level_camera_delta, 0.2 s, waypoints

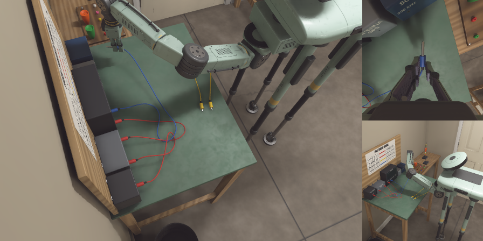R -207 1009 834, 1 100 0, 9 -1 100, 12. Base. Camera 1105, 5 90 44, 100 -6 0

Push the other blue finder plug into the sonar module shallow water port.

R450529505500452501488 B499500500
